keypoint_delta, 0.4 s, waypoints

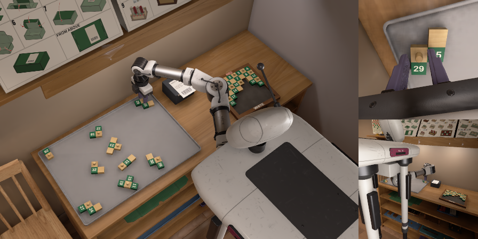R -134 1556 1208, 0 100 0, 61 0 -80, 30. Base. Camera 1593, 2 82 57, 100 -3 0

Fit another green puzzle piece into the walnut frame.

R500503501519499474482499522 B500500500
